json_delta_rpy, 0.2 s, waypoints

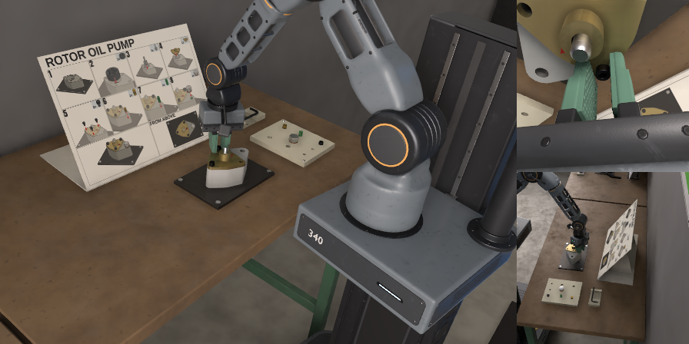R 104 -431 79, 0 -1 -100, 91 -43 0, 16. Base. Camera 832 405 737, -61 -58 -55, -74 66 11

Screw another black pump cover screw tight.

{"arm": {"position": {"x": 0.4, "y": 0.3, "z": 0.2}, "rotation": {"roll": 0.0, "pitch": 0.0, "yaw": 16.5}, "grip": 0.00}, "base": {"forward": -0.1, "left": 0.0, "turn_left": 0.0}}
